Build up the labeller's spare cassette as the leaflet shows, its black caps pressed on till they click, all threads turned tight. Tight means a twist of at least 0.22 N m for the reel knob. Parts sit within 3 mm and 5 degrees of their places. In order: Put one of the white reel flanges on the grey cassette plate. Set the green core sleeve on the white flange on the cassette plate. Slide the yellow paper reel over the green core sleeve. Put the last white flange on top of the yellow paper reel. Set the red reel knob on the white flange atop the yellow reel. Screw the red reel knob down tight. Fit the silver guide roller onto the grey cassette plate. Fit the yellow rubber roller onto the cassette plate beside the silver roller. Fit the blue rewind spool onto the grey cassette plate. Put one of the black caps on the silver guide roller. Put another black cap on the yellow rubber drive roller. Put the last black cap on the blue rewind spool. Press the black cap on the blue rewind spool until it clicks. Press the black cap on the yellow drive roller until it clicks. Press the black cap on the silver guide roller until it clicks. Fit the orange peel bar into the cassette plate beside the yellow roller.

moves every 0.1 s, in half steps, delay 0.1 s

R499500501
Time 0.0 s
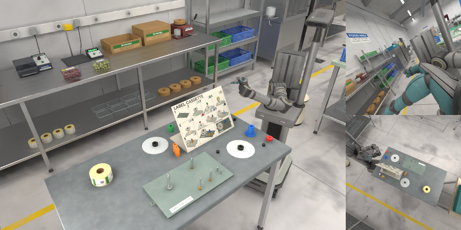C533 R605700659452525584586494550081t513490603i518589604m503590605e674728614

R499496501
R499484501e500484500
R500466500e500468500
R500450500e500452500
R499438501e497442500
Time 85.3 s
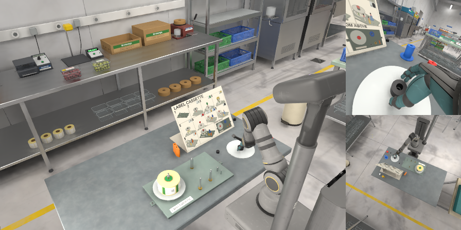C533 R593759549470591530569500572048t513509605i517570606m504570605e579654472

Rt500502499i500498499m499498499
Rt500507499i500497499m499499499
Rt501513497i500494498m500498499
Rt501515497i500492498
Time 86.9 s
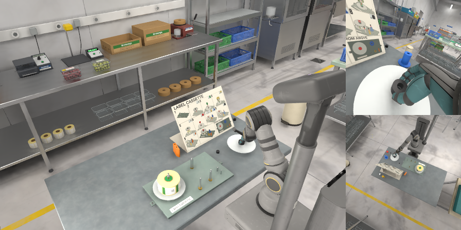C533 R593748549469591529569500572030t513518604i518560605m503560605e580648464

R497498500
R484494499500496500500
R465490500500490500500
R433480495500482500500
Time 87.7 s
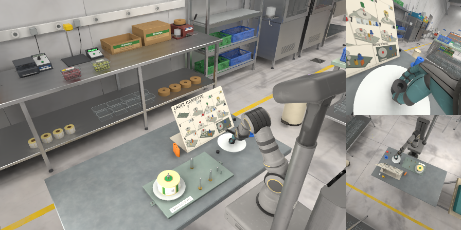C533 R575743547465591524557500582030t512518604i518560605m503560605e576646459

R369460467500466500500
R372460458499466499500
R374462453499466499500
R375462445500466500500
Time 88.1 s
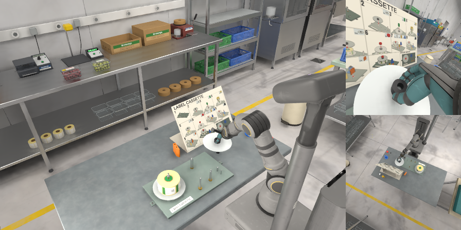C533 R552737541462591516539500592030t512518604i518560605m503560605e572645450

R378462440500466500500
R381464434500466500500
R386468428500466500500
R389470422500466500500
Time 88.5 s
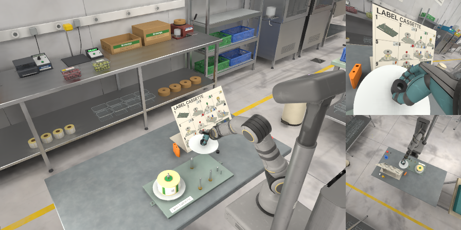C533 R531731530460591508520500598030t512518604i518560605m503560605e570644441

R392472417500466500500
R396474410501466499500
R400476405501466499500
R407476401500468500500
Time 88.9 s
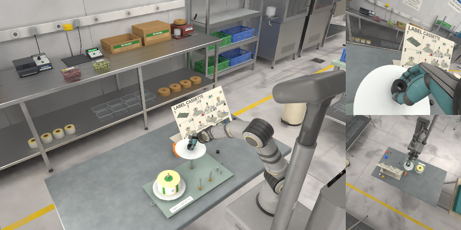C533 R512726515460591501499499600030t512518604i518560605m503560605e570643434

R411476396499468499500
R418478392499466499500
R422482388500466500500t503517497i499489498m501494499
R430490387500468500500
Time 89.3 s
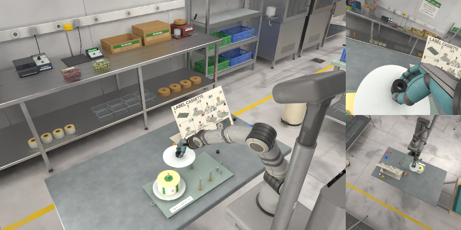C533 R496722496461592493480499598030t512518604i518560605m503560605e571643427

R439502393500470500500
R452516411500476500500
R466526432500480500500t501516496
R480536457t500514496i499490498
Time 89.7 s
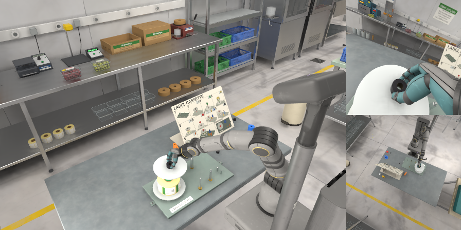C533 R486723478463592487464499593030t514518605i518560605m504560605e571643422

R491540478t500513497i499491498m500495498
R498536493
R500526500499498501500t501514497
R501514501t501516496i499489497m500494498
